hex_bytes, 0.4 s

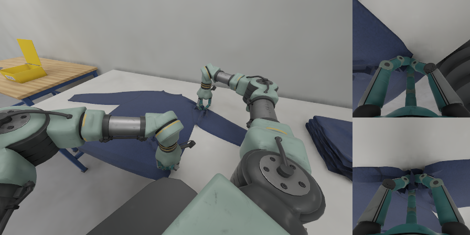R 175 474 640, 0 100 0, 14 0 -99, 4, tips 0 -6 147, 9 8 147, -10 8 146. L -26 474 230, 0 100 0, 76 0 -65, 0, tips 0 1 147, 8 -5 145, -7 -6 147. Base. Head -41 41. Camera 490, 0 66 75, 100 0 0

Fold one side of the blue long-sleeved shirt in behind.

7D07E078E800800800D568008008008008008008008008007FB7D67A5800800800CCE800800800800800800800800800800800800800800
